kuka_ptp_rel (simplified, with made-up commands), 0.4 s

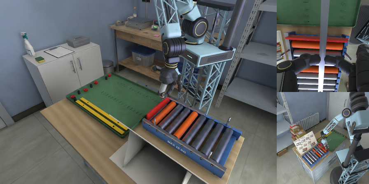R joints 0 39 50 125 -50 40 -121, 451 340 169, 0 -1 -100, -89 -46 0, 8, tips 0 -18 159, 30 102 174, 0 14 160, -30 95 176. Torso joints 626. Base. Camera 860 931 715, -30 -74 -60, -93 38 0

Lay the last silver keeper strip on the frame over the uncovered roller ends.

PTP_REL {A1 -11.69, A2 -0.88, A3 0.36, A4 1.81, A5 -0.20, A6 -1.34, A7 13.11}
GRIP(0.0)
